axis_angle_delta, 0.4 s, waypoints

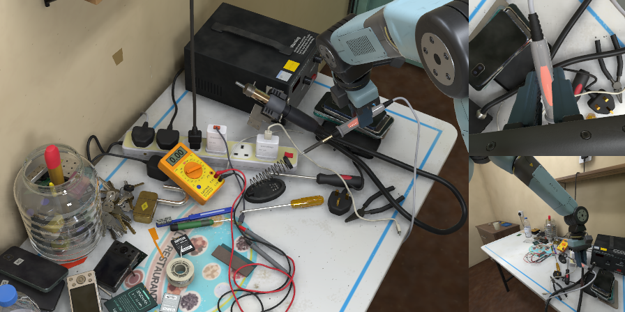R 221 -644 141, -30 -5 -95, -17 99 0, 17. Camera 784 349 1252, -19 -64 -75, -96 26 2

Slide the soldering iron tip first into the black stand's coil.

position: 0.0 0.0 0.0; gripper: 0.0
